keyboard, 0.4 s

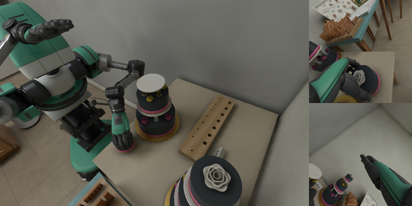R -311 208 461, 60 64 -47, 65 -74 -17, 29, tips 56 104 74, 27 143 96, 4 153 102, -18 145 97, -40 120 88. L -222 608 380, -2 100 1, -11 -1 99, 85, tips 15 3 125, 21 -96 126, 4 -97 126, -12 -93 122, -28 -95 107. Base. Camera 678, -8 71 70, 99 11 0

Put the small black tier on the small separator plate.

R> x1 L> d2 r49 s1 x15
